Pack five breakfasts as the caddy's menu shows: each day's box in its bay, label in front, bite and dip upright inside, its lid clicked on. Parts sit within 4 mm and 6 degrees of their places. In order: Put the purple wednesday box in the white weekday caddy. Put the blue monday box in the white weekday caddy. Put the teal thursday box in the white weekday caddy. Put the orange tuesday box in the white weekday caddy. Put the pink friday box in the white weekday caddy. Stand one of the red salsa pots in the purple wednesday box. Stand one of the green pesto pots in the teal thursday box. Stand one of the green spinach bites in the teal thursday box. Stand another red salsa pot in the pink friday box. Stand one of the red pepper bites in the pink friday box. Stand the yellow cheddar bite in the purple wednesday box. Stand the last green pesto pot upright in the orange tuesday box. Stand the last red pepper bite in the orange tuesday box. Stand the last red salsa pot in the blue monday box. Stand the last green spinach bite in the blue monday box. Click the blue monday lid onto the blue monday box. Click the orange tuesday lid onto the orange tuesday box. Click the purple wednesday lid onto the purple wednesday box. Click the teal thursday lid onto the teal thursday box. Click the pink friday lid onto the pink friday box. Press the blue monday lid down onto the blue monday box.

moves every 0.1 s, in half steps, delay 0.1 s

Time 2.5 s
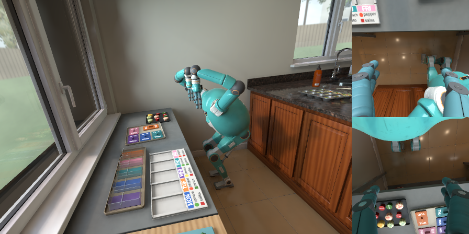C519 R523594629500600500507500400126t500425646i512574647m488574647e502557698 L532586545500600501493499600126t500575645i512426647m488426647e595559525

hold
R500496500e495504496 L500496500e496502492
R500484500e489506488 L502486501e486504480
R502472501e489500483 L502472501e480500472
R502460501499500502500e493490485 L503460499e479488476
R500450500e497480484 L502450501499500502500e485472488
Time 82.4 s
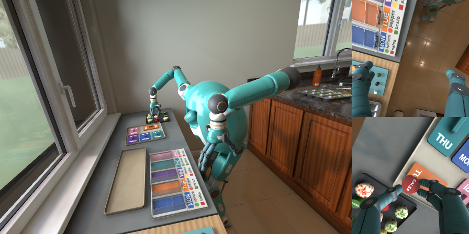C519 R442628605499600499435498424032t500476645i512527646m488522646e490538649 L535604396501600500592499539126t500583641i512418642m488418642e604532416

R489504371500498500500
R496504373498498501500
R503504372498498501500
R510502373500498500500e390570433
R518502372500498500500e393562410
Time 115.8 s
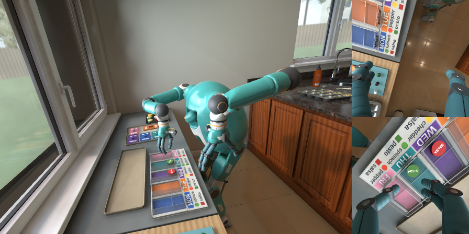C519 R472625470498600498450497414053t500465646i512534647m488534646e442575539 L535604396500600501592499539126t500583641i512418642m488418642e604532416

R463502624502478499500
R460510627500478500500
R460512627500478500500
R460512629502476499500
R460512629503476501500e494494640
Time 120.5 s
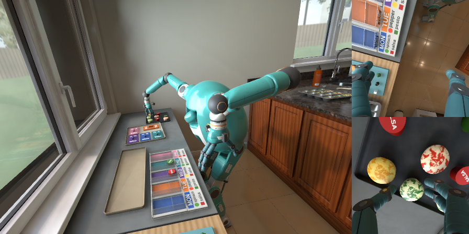C519 R419644668501600498565498424057t500463645i512536647m488537646e480548649 L535604396501600501592499539126t500583641i512418642m488418642e604532416

Rt500505500i500495500
Rt500505500i500495500m500495500
Rt500501500i500495500m500501500
Ri500495500
Rt500503499i500499499m500496499
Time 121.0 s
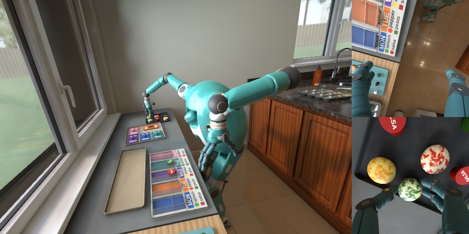C519 R419644668501600498565498424047t500467646i512529647m488532647e480548649 L535604396501600501592499539126t500583641i512418642m488418642e604532416

Rt500505499i500499499
Rt500505499m500494500
Ri500499500
hold
hold
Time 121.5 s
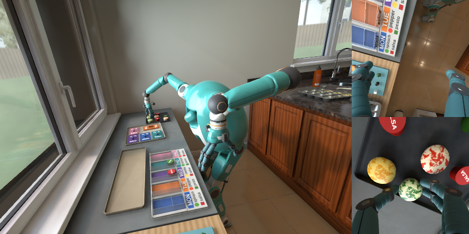C519 R419644668501600498565498424044t500468645i512528646m488531647e480548649 L535604396501600501592499539126t500583641i512418642m488418642e604532416

R500488500t500504499
R500470500
R502444499
R502426490
R510432454501498497500
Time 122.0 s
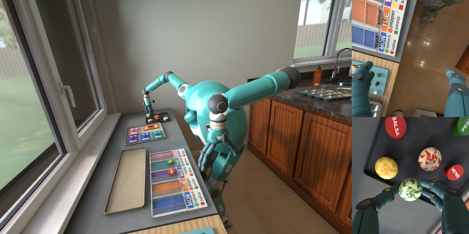C519 R419633667501600498565498424044t500469645i512527646m488531647e484543649 L534604396501600501592499539126t500583641i512418642m488418642e604532416

R519454415501494497500
R525476388500492500500e533476501
R526492375500492500500t500504500i500499500m500494499
R526502371499492498500
R529504372499492498500
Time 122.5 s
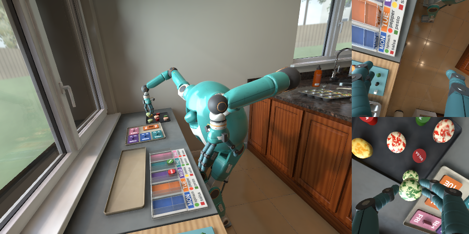C519 R425626638502600499570498428043t500469645i512527646m488531647e491537649 L535604396501600501592499539126t500583641i512418642m488418642e604532416

R528504370499492498500
R528502370499492498500
R528502370498492501500
R527502372498492501500
R529504372499492498500
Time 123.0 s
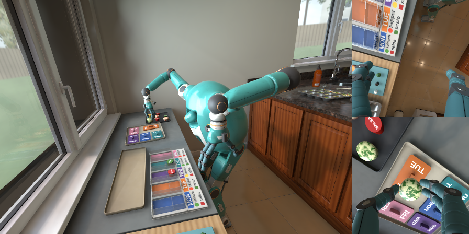C519 R432627602502600499575498434043t500469646i512527646m488531647e483541648 L535604396501600501592499539126t500583641i512418642m488418642e604532416

R526504371499492498500
R525502373500492500500
R527502372498492501500e407564451
R526502371498492501500
R526502371500492500500
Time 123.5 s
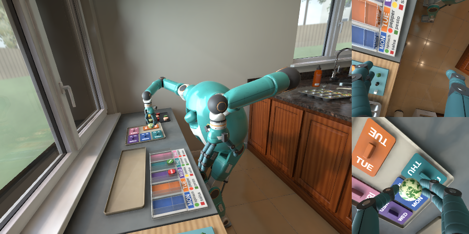C519 R439628565502600499580498440043t500469646i512527646m488531647e458559637 L534604396501600501592499539126t500583641i512418642m488418642e604533416

R526502371499492498500
R526502371497492499500
R526502371497492499500
R525502369500492500500
R527502368500492500500e458524359
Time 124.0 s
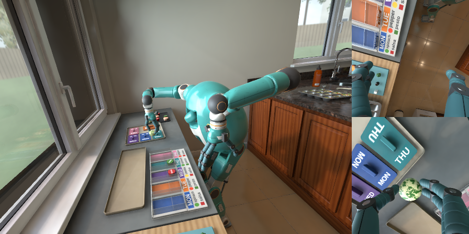C519 R446628530502600500585498447043t500469646i512527646m488531647e436573604 L534604396501600500592499539126t500583641i512418642m488418642e604533416

R527502368497492499500e473514363
R528502370497492499500
R529506372499492498500
R528500370498492501500
R528502370498492501500
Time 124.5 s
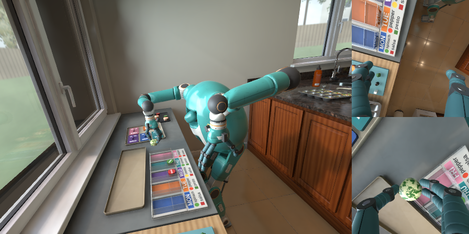C519 R453629493503600500588498453043t500469646i512527646m488531647e433577566 L534604396501600500592499539126t500583641i512418642m488418642e604532416

R526502371498490501500
R525504373498490501500
R523506387497492499500
R519508409497494499500
R512512442
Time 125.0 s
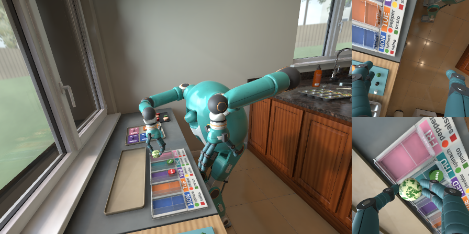C519 R460631462503600500592497460043t500469646i512527646m488531647e445576536 L535604396501600500592499539126t500583641i512418642m488418642e604532416

R506514473
R500512491
R498506496
R499502498
hold
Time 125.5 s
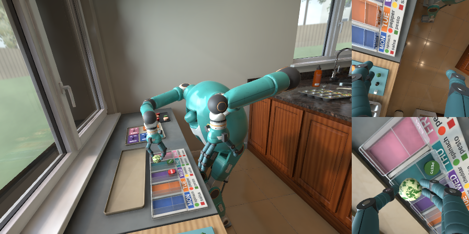C519 R460633458502600499592497460043t500469646i512527646m488531647e447577532 L534604396501600501592499539126t500583641i512418642m488418642e604532416

R500500500
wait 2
R502512499
R502524499e502506499
R502530499
R500528500
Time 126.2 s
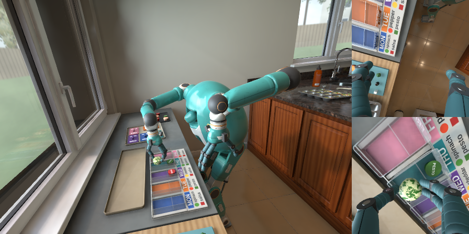C519 R460637458502600499592497460043t500469646i512527646m488531647e447579532 L535604396500600501592499539126t500583641i512418642m488418642e604532416

R500526500
R500520500501500502500
hold
R500502500
hold
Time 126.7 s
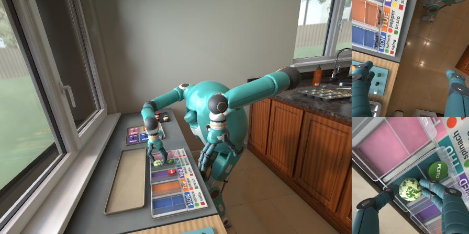C519 R460642458502600499592498460043t500469646i512527646m488531647e448581532 L534604396501600501592499539126t500583641i512418642m488418642e604532416

hold
R500500500t500502500m500497499
Rt500501500m500499500
Rt500498500i500502500m500502500
Rt500497500i500503500m500503500
Ri500503500
Rt500499500i500504500m500501500
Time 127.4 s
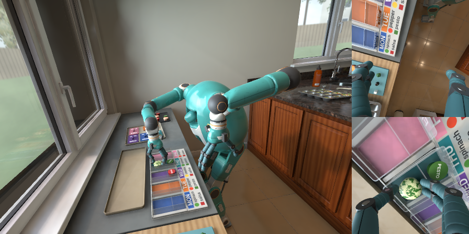C519 R461642458502600499592498460049t500466646i512530646m488534647e448581532 L535604396501600501592499539126t500583641i512418642m488418642e604532416

hold
hold
R500488500
R500472500i500501501
R500446500m500499500
R499430507499500498500t500501499m500499499
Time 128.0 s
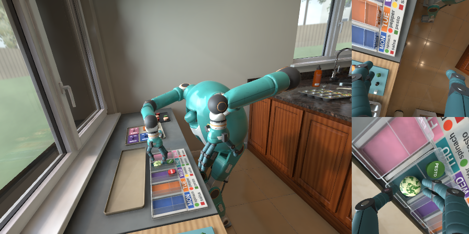C519 R460635458502600499592498460050t500466646i512533647m488534647e447578532 L534604396501600501592499539126t500583641i512418642m488418642e604532416

R494436540499508498500t500505499i500497500m500496499
R484454579500516500500t500501500i500499500m500498500e455478572
R479478607500522500500m500499500
R479498621502526499500
R479508627502528499500
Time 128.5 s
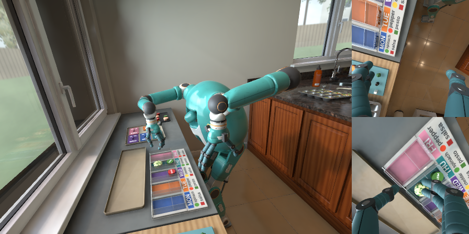C519 R457625479502600498584497446047t500468645i512531647m488531647e437574553 L534604396500600501592499539126t500583641i512418642m488418642e604532416

R478510628502526499500
R478510628502526499500
R478510630502528499500e493498632
R479510627502528499500e505492635
R479512627502526499500e518490636
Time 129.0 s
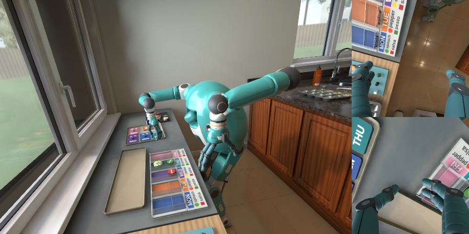C519 R451628515502600498568497426047t500468646i512531647m488531647e433576589 L534604396500600501592499539126t500583641i512418642m488418642e604532416

R479510627502526499500
R479510627502528499500
R479508625500528500500
R479508627502526499500
R482508628502526499500
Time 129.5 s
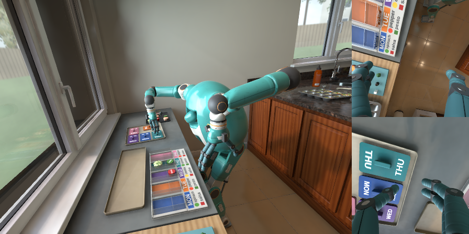C519 R446630550502600497547497412047t500468646i512532647m488531647e448568626 L534604396500600501592499539126t500583641i512418642m488418642e604532416

R484506627500528500500
R486504626501528502500
R486504626503526501500
R488504627502526499500
R488502627500528500500
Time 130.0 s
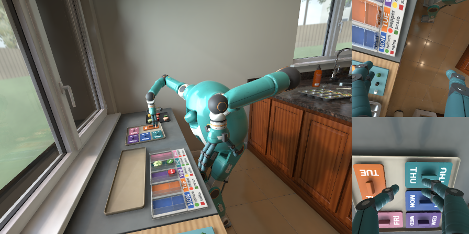C519 R442632585501600497523497403047t500468646i512532647m488531647e477546647 L535604396500600501592499539126t500583641i512418642m488418642e604532416

R491500629500528500500e590428511
R493500628500526500500e576446504
R490500627500526500500e561458499
R491500629502528499500e547470497
R493500628502528499500
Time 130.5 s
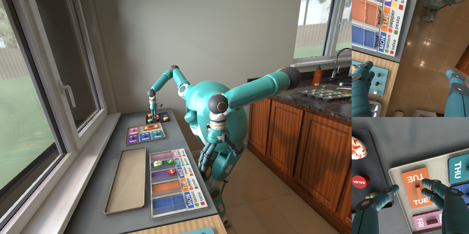C519 R440632621500600497497497400047t500468646i512532647m488531647e497531648 L535604396501600501592499539126t500583641i512418642m488418642e604532416

R493500628500526500500
R493500628500526500500
R491500629500526500500
R491500629500526500500
R493502628502528499500
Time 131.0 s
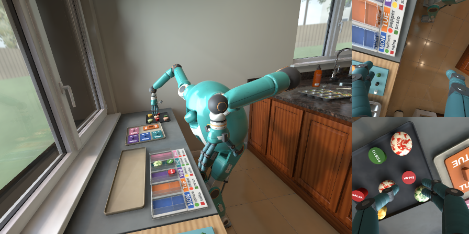C519 R438632657500600496472497404047t500468646i512532647m488531647e500531648 L535604396500600501592499539126t500583641i512418642m488418642e604532416

R492502626503528501500
R492502621501526502500
R494500610500522500500
R494500590502518499500
R493500560503512501500
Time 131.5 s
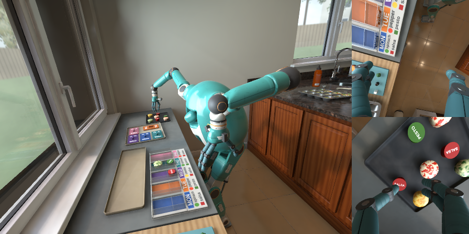C519 R437632688499600497451497413047t500468646i512532647m488531647e492539651 L534604396500600501592499539126t500583641i512418642m488418642e604532416

R497500534503508501500
R501500517
R501500508500502500500
hold
hold
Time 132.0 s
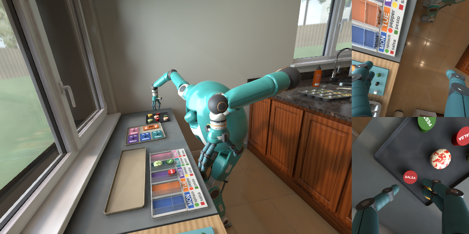C519 R437632693499600498448497415047t500468646i512532647m488531647e490541651 L534604396501600501592499539126t500583641i512418642m488418642e604532416

hold
R500500500
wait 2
R502514499
R502528499
R502538499
R504542498
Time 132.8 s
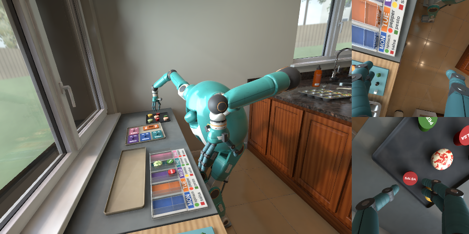C519 R437636693499600498448497415047t500468646i512532647m488531647e488543651 L535604396501600501592499539126t500583641i512418642m488418642e604532416

R502536499502500499500
R500526500
R500516500
hold
hold
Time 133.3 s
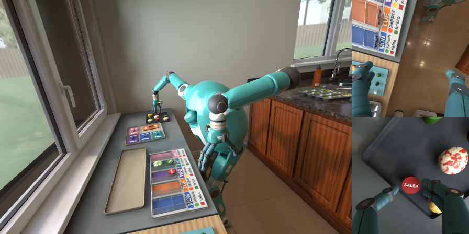C519 R438643693499600498448498415047t500468646i512532647m488531647e486545651 L535604396501600501592499539126t500583641i512418642m488418642e604532416

Rt500504500i500495500m500496500
Rt500511500i500488500m500489500
Rt500504499i500497499m500497499
Rt500505499i500496499m500496499
Rt500505498i500495498m500497499
Rt500506499i500494499m500496500
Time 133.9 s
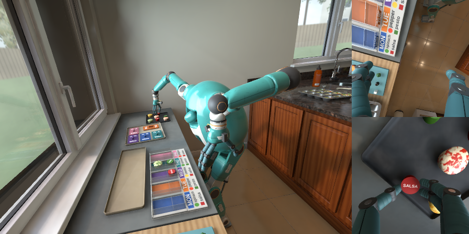C519 R438643693499600498448498415035t500474645i512526646m488524646e486545651 L535604396501600501592499539126t500583641i512418642m488418642e604532416

hold
Rt500504500
Ri500494499
R500498500
R500486500
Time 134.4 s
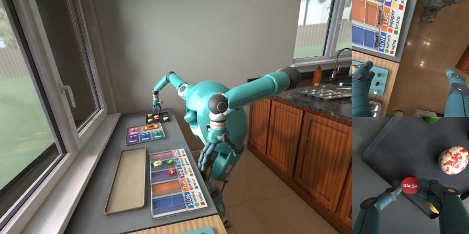C519 R438643693499600498448498415033t500474646i512526647m488523646e486545651 L534604396501600501592499539126t500583641i512418642m488418642e604532416

R500470500
R502446499
R500428491
R502432455
R502452414
